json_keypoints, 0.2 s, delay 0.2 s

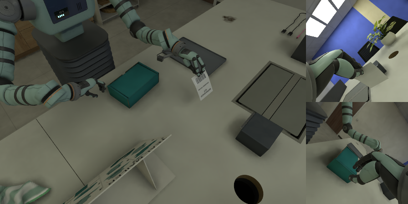R 483 -152 886, -1 35 -94, -1 94 35, 19, tips 12 24 105, 18 55 105, 3 55 105. L 738 171 929, 69 -2 -73, -73 2 -69, 0, tips 13 -34 104, 19 -41 105, 3 -44 104. Base. Camera 1010 -346 1470, -45 42 -79, 71 70 -3
{"right": {"points": [484.2, -193.3, 999.0, 483.6, -170.0, 879.7, 483.3, -133.6, 893.1], "thumb": [12.4, 23.7, 104.7], "index": [17.6, 54.8, 104.9], "middle": [3.3, 55.3, 105.3]}, "left": {"points": [655.3, 174.0, 1016.7, 730.3, 171.5, 922.5, 744.8, 171.1, 936.3], "thumb": [12.9, -33.8, 104.2], "index": [18.6, -41.1, 105.2], "middle": [3.4, -43.9, 103.7]}, "base": [0.0, 0.0, 0.000]}

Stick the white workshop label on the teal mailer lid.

{"right": {"points": [484.8, -194.4, 998.4, 484.2, -170.8, 879.2, 483.8, -134.7, 892.5], "thumb": [12.2, 23.9, 104.4], "index": [17.6, 55.0, 104.9], "middle": [3.3, 55.6, 105.4]}, "left": {"points": [665.1, 143.6, 1016.6, 739.6, 138.4, 922.1, 754.2, 137.3, 935.7], "thumb": [15.2, -46.0, 99.2], "index": [16.7, -31.6, 101.6], "middle": [3.7, -39.4, 101.2]}, "base": [-2.2, 0.2, 0.043]}
